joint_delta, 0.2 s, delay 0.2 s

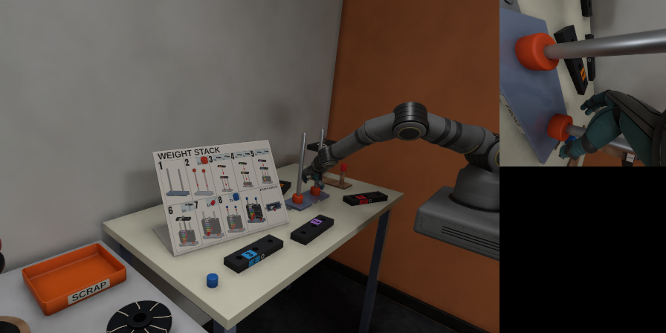R joints -48 68 -47 84 -21 19 39, 611 22 65, 1 -63 -78, 100 1 0, 66, tips 13 -1 105, 18 78 106, 3 78 106. Torso joints 589. Base. Camera -38 1146 515, 64 -71 -30, -73 -68 5

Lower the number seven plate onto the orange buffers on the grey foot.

R501335501529479577400503t499499500i500502500m500502500 B500500500
